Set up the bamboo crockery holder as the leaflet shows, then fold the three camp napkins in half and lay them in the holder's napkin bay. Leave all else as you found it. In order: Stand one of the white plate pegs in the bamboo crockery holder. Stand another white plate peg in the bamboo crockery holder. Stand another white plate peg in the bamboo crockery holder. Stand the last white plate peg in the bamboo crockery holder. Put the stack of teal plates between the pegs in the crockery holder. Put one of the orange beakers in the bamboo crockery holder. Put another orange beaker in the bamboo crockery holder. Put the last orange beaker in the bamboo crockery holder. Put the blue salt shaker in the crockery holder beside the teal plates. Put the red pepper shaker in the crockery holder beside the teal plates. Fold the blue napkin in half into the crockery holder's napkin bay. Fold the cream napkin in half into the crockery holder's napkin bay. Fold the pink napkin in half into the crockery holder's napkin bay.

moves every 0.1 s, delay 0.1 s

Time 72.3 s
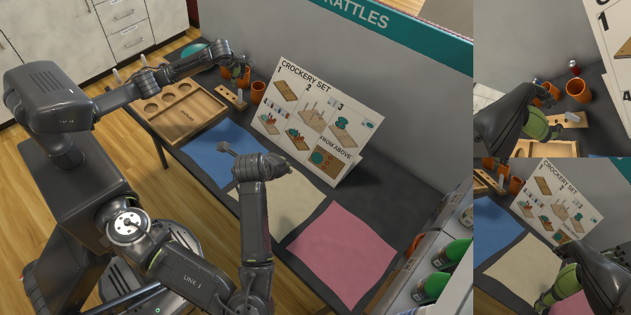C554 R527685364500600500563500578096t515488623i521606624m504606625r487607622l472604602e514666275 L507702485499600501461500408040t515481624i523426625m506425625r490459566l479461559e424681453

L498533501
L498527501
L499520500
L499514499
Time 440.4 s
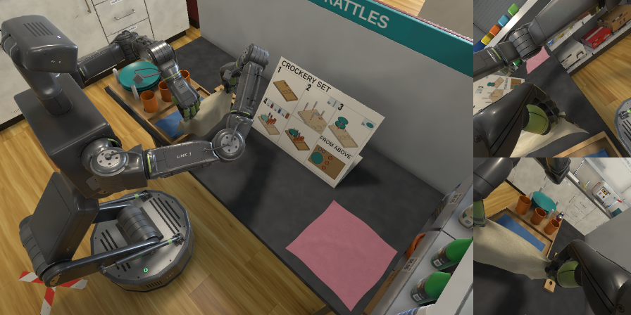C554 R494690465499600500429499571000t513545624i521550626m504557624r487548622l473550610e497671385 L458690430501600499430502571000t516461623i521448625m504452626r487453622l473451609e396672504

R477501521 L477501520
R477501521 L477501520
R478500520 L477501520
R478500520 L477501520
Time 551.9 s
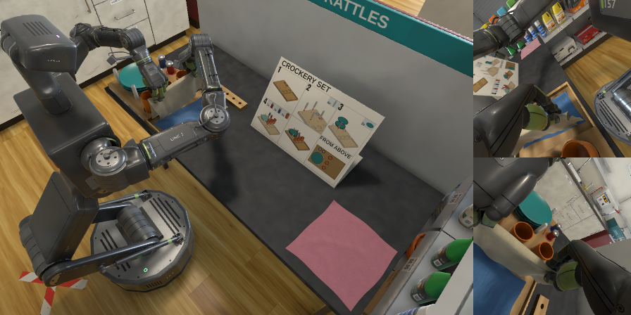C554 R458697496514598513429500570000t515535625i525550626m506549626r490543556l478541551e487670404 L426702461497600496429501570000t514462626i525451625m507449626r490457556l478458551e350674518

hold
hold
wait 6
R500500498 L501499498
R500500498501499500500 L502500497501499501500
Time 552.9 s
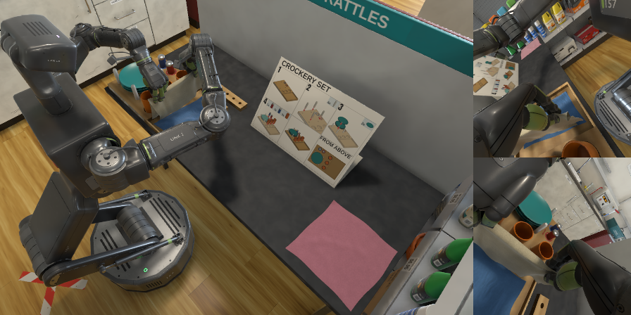C554 R458697495514598513429500570000t515535625i525550626m506549626r490543556l478541551e487670404 L427702461497600496429501570000t514462626i525451625m507449626r490457556l478458551e351674518

R500501498501498500500 L503501496501498501500
R500502498500498501500 L503502495501498501500
R501503498500497501500 L504503495501497501500
R501503498500497500500 L505503495501496501500
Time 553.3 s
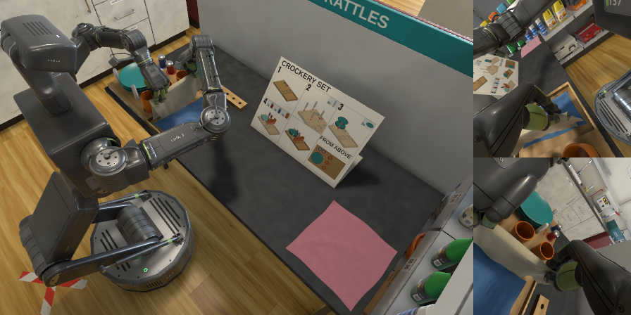C554 R458698495513598514427500569000t515535625i525550626m506549626r490543556l478541551e487671404 L428703460496600497427499569000t514462626i525451625m507449626r490457556l478458551e353674518

R501504498500497500500 L506503494501496500500
R501504498500496500500 L506503494501497500500
R501504498500496500500 L505504495501497501500
R501504498500497500500 L503505497501497501500
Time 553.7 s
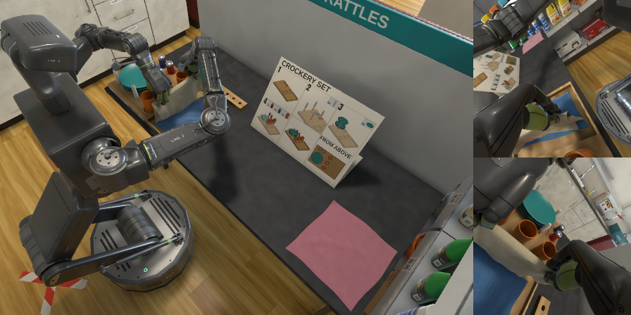C554 R459700495512598515424500564000t515535625i525550626m506549626r490543556l478541551e486673404 L430704458495600498424497565000t514462626i525451625m507449626r490457556l478458551e357675518

R500504499500500501500 L499504499501500501500
R500504500500504502500 L496503502502504500500
R500503500500505501500 L495502504502505500500
R500502500500505501500e502497497 L494501505501505500500
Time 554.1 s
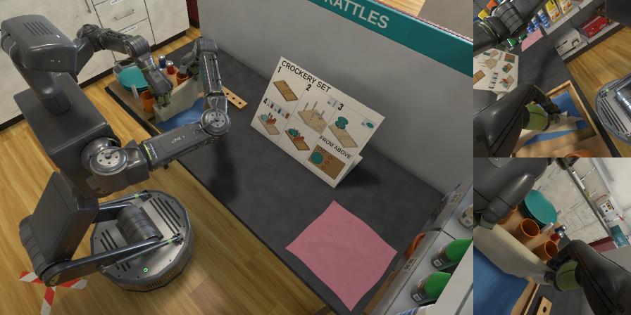C554 R459702495511598514425498566000t515535625i525550626m506549626r490543556l478541551e487674403 L430707459494600500425495566000t514462626i525451625m507449626r490457556l478458551e356675518

R499501500500505501500 L494500505501505500500
R499501499500505500500 L494500505501504501500
R499501499501504500500 L495500504501504501500
R500501499501503500500 L496499503501503501500
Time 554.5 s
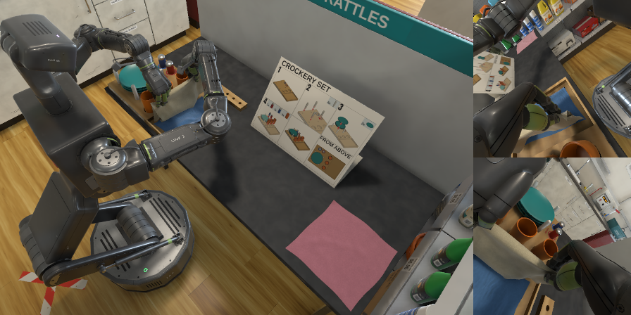C554 R458703496511598513430498571000t515535625i525550626m506549626r490543556l478541551e487673402 L427707462493600502429494571000t514462626i525451625m507449626r490457556l478458551e353675518

R500500499500502500500 L497499502501503500500
R500500499500502500500 L498499501
hold
L499499499500500501500
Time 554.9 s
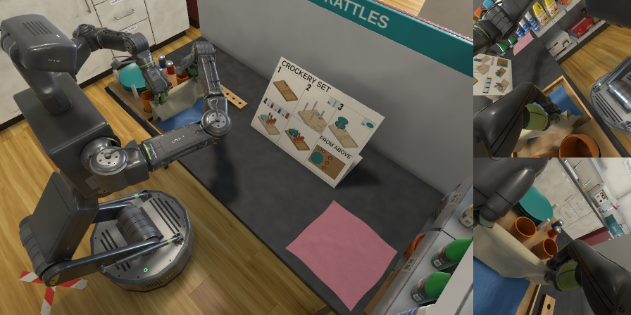C554 R458704496511598514432498573000t515535625i525550626m506549626r490543556l478541551e487673402 L426707463493600503432493573000t514462626i525451625m507449626r490457556l478458551e352675518

hold
hold
hold
R500500499500500501500 L500500498
R501502498500500502500 L501502498
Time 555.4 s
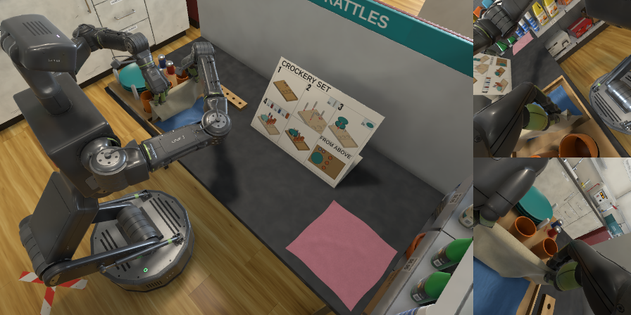C554 R459704496511598514432498573000t515535625i525550626m506549626r490543556l478541551e487674402 L426707463492600503432493573000t514462626i525451625m507449626r490457556l478458551e353675518

R501504498500499503500 L502504497
R502505497500499503500 L503505497
R504506496500500504500 L503505496
R505507494501500504500 L504506495501500500500
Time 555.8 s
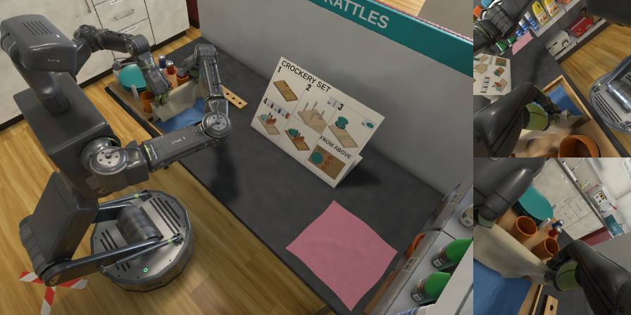C554 R459706495507599513432495573000t515535625i525550626m506549626r490543556l478541551e488676401 L427709462492600503432493573000t514462626i525451625m507449626r490457556l478458551e354676518

R506507493501501503500 L504505494502501500500
R506506492502502502500 L504504494502502501500
R506506492502502502500 L504504495502502502500
R506506492502502502500 L504505495502502502500e511497499
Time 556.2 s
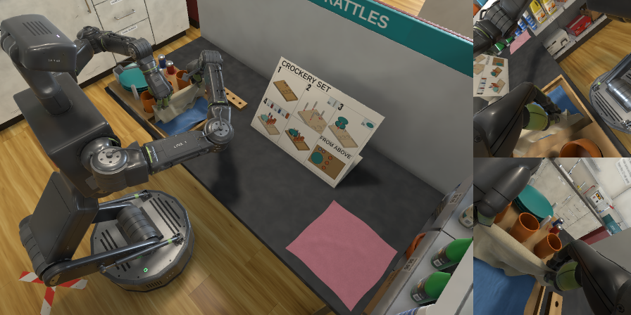C554 R462709493503599515433491574000t515535625i525550626m506549626r490543556l478541551e490680397 L429712461491599505434490574000t514462626i525451625m507449626r490457556l478458551e358677518

R505507492502502502500 L504505495502502502500
R505507492502502502500 L504505494502501502500
R506507493503501502500 L504505494503501502500
R506507493503501502500 L505506494503501502500
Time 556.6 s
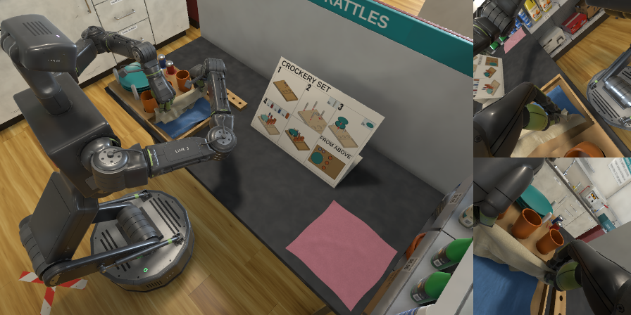C554 R464713490500598518436486575000t515535625i525550626m506549626r490543556l478541551e491684392 L431714459488599508435486575000t514462626i525451625m507449626r490457556l478458551e363676517

R505507493503501502500 L505507494503501502500
R505508493503500503500 L505507494504500502500
R505507493504500503500 L505507494504500503500
R505508493504500503500 L505507493504500503500
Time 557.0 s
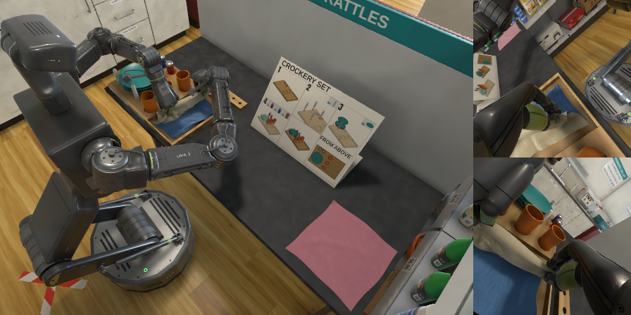C554 R466716488497598522437481575000t515535625i525550626m506549626r490543556l478541551e492687388 L433717457485598513437481575000t514462626i525451625m507449626r490457556l478458551e367677516

R506507493505500503500 L505507493505500503500
R506507493505500504500 L505507493505500504500
R505507492505500504500 L506506493505500504500
R505507493505500504500 L506507493505500504500
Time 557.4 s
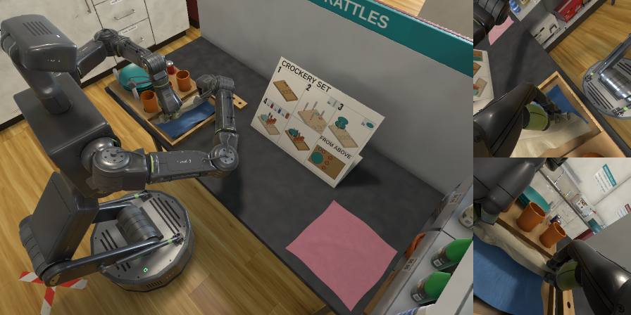C554 R469720486491595529438472573000t515535625i525550626m506549626r490543556l478541551e493694381 L435721455479596520438471573000t514462626i525451625m507449626r490457556l478458551e377677513

R505507493505500505500 L505506493505500504500
R505506494505500505500 L505506493505500504500
R504505494505500504500 L504505494505500503500
R504503495504500503500 L504503495504500503500
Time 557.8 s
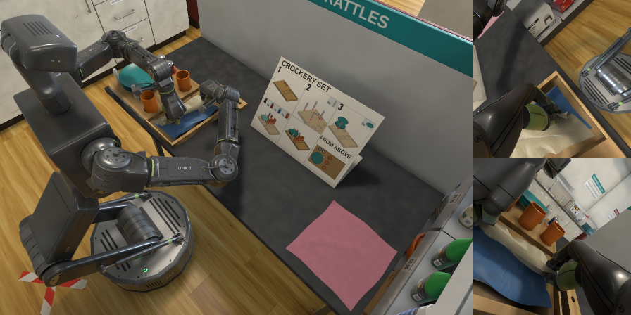C554 R471723483485592536440462571000t515536625i525550626m506549626r490543556l478541551e492699376 L438724452473593527440462571000t514462626i525451625m507449626r490457556l478458551e385676510

R503502496503500502500 L502502497503500502500
R501502497 L502501497502500501500
R500501498501500500500
L499500499
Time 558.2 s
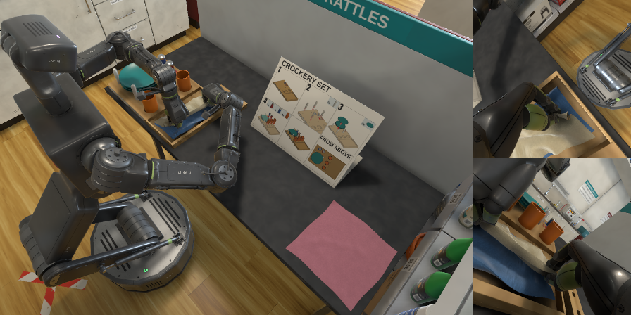C554 R473724482483590539442458570000t514536625i525550626m506549626r490543556l478541551e491701374 L439725451471591530441458569000t514462626i525451625m507449626r490457556l478458551e388676509

R499499500
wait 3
L499499500
R498499500
hold
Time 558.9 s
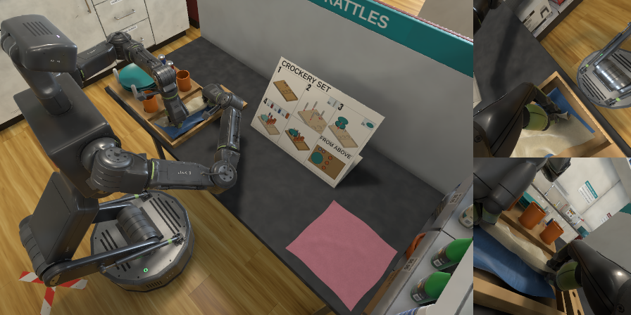C554 R473724482483590540441458569000t514536625i525550626m506549626r490543556l478541551e491701374 L439725451471591530441458569000t514462626i525451625m507449626r490457556l478458551e388676508

L499499500
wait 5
L499499499
R500499499 L500499499
R501499498499500500500 L501499498
R502499497498500499500 L501499497
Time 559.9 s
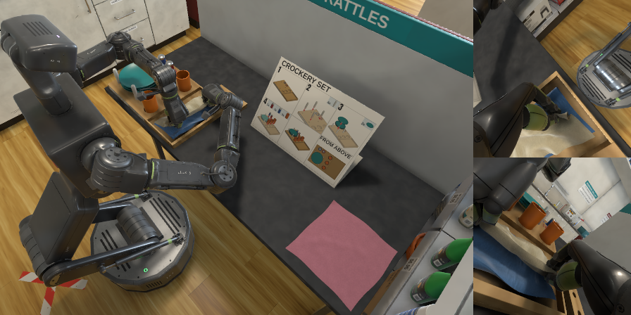C554 R473724482483590540441458569000t514536625i525550626m506549626r490543556l478541551e491701374 L439725451471591530441458569000t514462626i525451625m507449626r490457556l478458551e388676508

R503498497 L502499497499500500500
R503498497499500499500 L502499497
R502499497499500499500 L502499497
R501499497498500498500 L501499497
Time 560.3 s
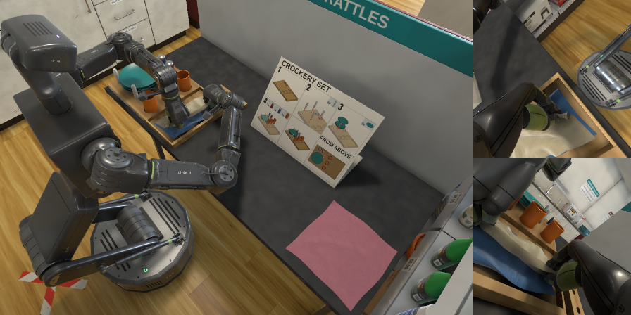C554 R474724481484591538441460570000t514536625i525550626m506549626r490543556l478541551e492700374 L440725450470591529442458570000t514462626i525451625m507449626r490457556l478458551e389676508

R501499498 L501499498
hold
R500499499 L500499499499500500500
hold
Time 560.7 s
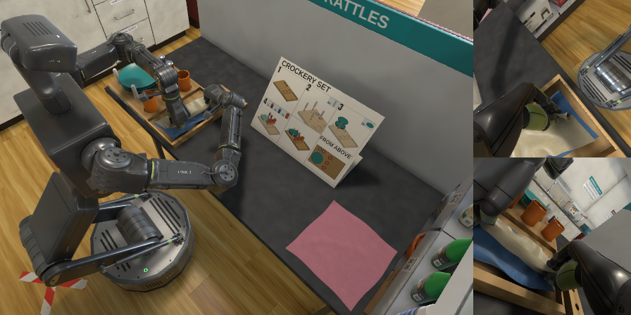C554 R475724480485592536440462571000t514536625i525550626m506549626r490543556l478541551e492700374 L441725449470591529441458570000t514462626i525451625m507449626r490457556l478458551e390676507

hold
hold
R497497501500500499500 L498497500499500499500
R496495502499500498500 L497495501498499498500
R495492503498500498500 L496492503497499498500
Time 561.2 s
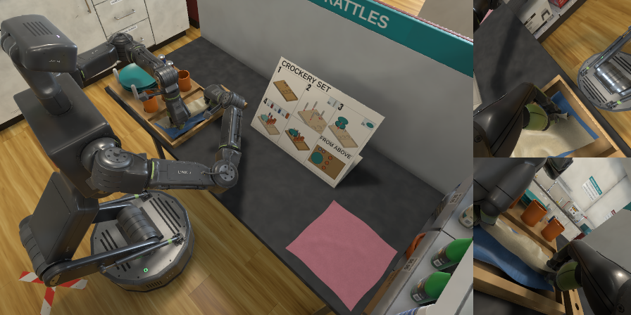C554 R475724480485592536440463571000t514536625i525550626m506549626r490543556l478541551e492699374 L441725449471591528441460570000t514462626i525451625m507449626r490457556l478458551e389676508

R495490504498500497500 L495490504496499498500
R493487505498499496500 L495488504495499497500
R492486505497499495500 L494487504494498496500
R492485506497499495500e503483512 L494486505494498496500
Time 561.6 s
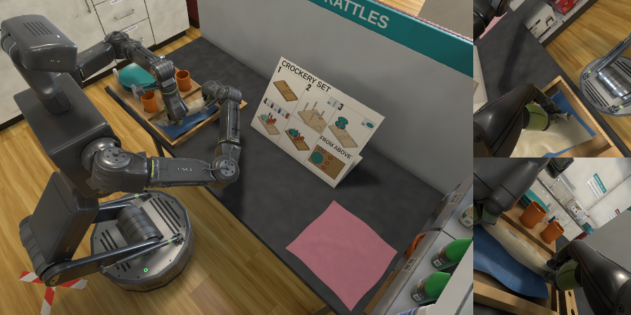C554 R472720482490594533438468572000t514536625i525550626m506549626r490543556l478541551e493695378 L439721451475594521438467572000t514462626i525451625m507449626r490457556l478458551e383676511

R492485506496499495500 L493485505494498496500
R493485506496499495500 L494486505495499496500
R493485506495499496500 L494486505495499496500
R493485506495499496500 L494486505495499496500
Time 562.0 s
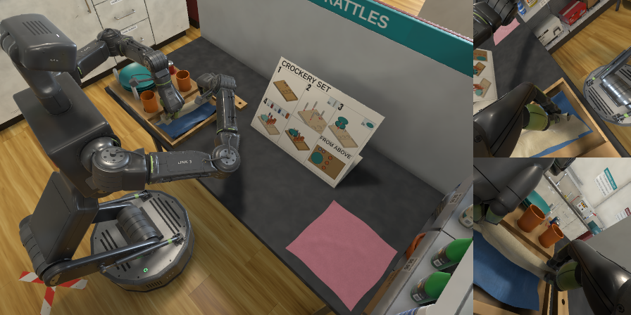C554 R470714485497596527435477572000t514535625i525550626m506549626r490543556l478541551e494688384 L437715452480597513435477572000t514462626i525451625m507449626r490457556l478458551e375676514

R493485506495499495500 L494486504495499496500
R493485506495499495500 L494486504495499496500
R493485507496499496500 L494486505496499496500
R492486507497499497500 L493487505496499497500
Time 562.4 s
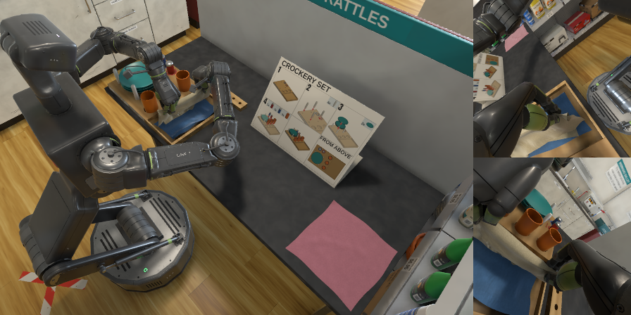C554 R467708487503598520433487573000t514535625i525550626m506549626r490543556l478541551e493681391 L435709455486599505433487573000t514462626i525451625m507449626r490457556l478458551e368676516

R492486506497499497500 L493487505497499497500
R492486507497499497500 L493488506497499497500
R492487507497499497500 L493488506497499498500
R490489508498498498500 L492490506498498498500
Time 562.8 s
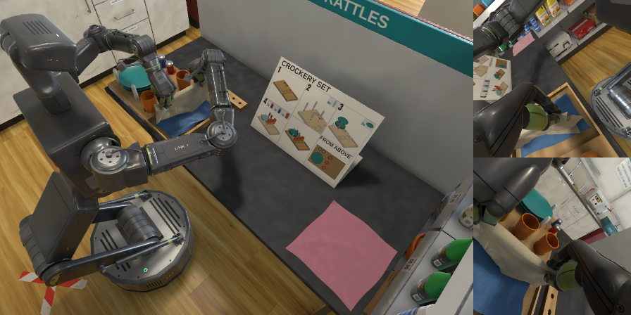C554 R464703491507599516431493572000t514535625i525550626m506549626r490543556l478541551e490675397 L432704457491600500431494572000t514462626i525452625m507449626r490457556l478458551e361675517

R490490509498498498500 L492491507498498498500
R489492510498498498500 L492493507498498498500
R489494510498499498500 L491495507498499498500
R490497508499499498500 L492497507499499499500
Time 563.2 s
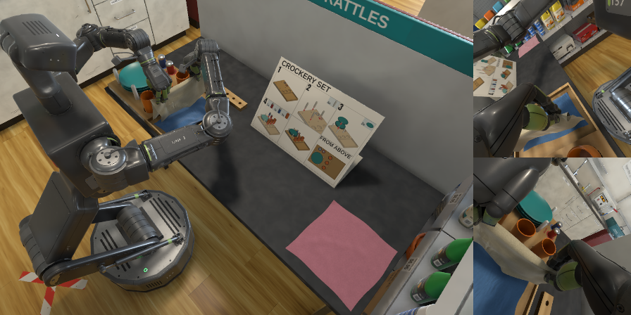C554 R459699495510599512429498570000t514535625i525550626m506549626r490543556l478541551e487672404 L429701460494600497429498570000t514462626i525452625m507449626r490457556l478458551e354675518

R492498506 L493498506499499499500
R495498504500499499500 L495499503
R496498503 L497499502500499500500
R498498501500499500500 L498499500500499500500
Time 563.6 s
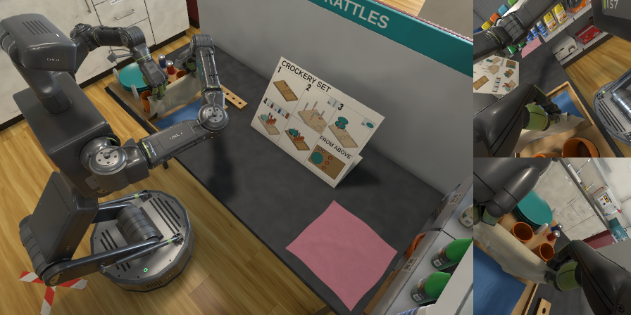C554 R456699498511599512428500569000t514535625i525550626m506549626r490543556l478541551e484671407 L426701463496600495428500569000t514462626i525452625m507449626r490457556l478458551e349675518

L499499499
R500499499
hold
hold
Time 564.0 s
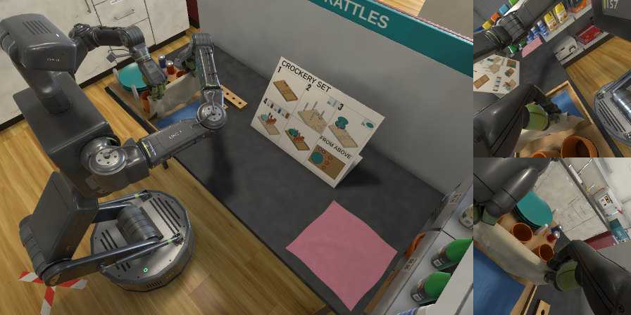C554 R456699498511599511428500569000t514535625i525550626m506549626r490543556l478541551e484671407 L426701463496600495427500569000t514462626i525452625m507449626r490457556l478458551e349675518

hold
R500499498
R500499497 L501499498
hold
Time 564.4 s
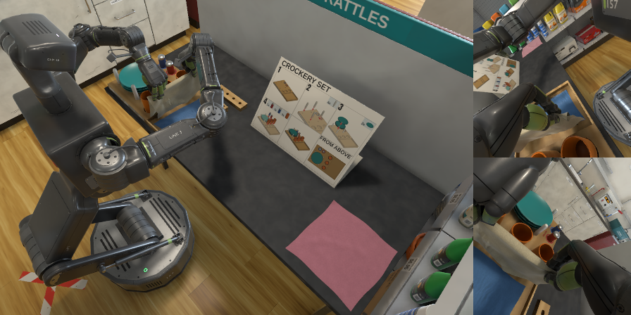C554 R456699498511599511428500569000t514535625i525550626m506549626r490543556l478541551e484671407 L426701463496600495428500569000t514462626i525452625m507449626r490457556l478458551e349675518

hold
hold
hold
hold
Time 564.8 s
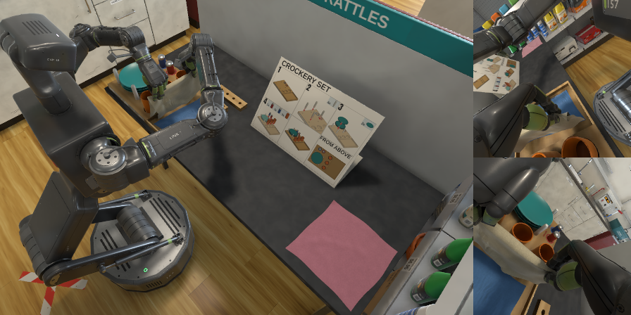C554 R456699498511599511428500569000t514535625i525550626m506549626r490543556l478541551e484671407 L426701463496600495428500569000t514462626i525452625m507449626r490457556l478458551e349675518

hold
hold
hold
hold
